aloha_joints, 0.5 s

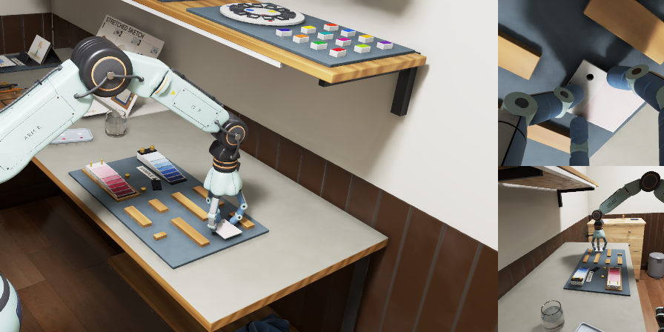R joints 4 37 81 1 54 78, 565 -36 35, 0 0 -100, 15 -99 0, 34, tips 0 -6 145, 30 16 147, -31 15 147. Torso joints 274. Base. Camera -144 -1111 833, 53 72 -44, 83 -54 10
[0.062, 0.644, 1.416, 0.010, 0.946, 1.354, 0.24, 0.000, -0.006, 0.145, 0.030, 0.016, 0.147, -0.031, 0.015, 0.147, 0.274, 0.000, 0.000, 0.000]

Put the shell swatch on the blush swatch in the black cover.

[0.051, 0.602, 1.414, 0.008, 0.990, 1.366, 0.14, 0.000, -0.006, 0.146, 0.019, 0.016, 0.144, -0.018, 0.018, 0.145, 0.274, 0.000, 0.000, 0.000]
